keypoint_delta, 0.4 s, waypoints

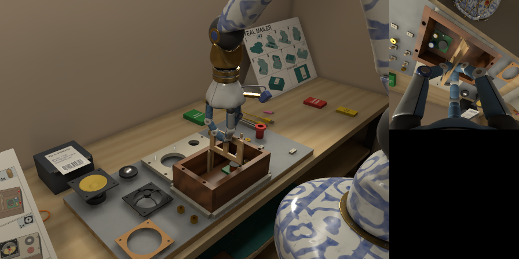R 73 420 717, 3 100 2, -73 3 -68, 3, tips 0 -12 147, 6 5 146, -6 5 146. Base. Camera 584, 0 49 87, 100 0 0

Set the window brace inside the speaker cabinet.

R500508500497500497503500503t500509496i491493494m508494495 B500500500
